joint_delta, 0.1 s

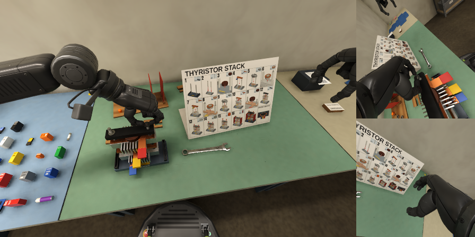R joints 109 87 -75 116 -94 84 -151, 405 -406 316, 0 0 -100, 100 0 0, 62, tips 15 8 124, 23 85 125, 6 85 126, -10 41 66, -21 39 59. L joints 103 54 -91 125 105 -57 -11, 356 93 215, 0 1 -100, -17 99 1, 6, tips 18 -32 107, 19 -60 108, 6 -44 65, -10 -42 57, -21 -41 52. Torso joints 262. Base. Head 0 48. Camera 102 -1 565, 62 0 -79, 0 -100 0

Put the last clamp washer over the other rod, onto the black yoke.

R500500500500500500500501t500500500r500500499l500500499 L489501495500492508496494t500498498i501506497m500500500r500500500l500500500 B500500500 E501500
